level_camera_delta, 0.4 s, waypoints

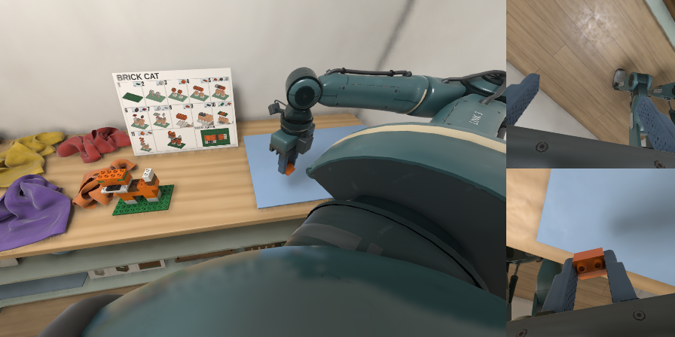R 95 336 333, 0 100 0, 73 0 68, 31. L -550 237 -185, 0 100 0, 72 0 69, 110. Base. Head -44 46. Camera 463, 0 72 69, 100 0 0

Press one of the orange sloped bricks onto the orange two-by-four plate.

R347477488500467500470 L500500500 E501500
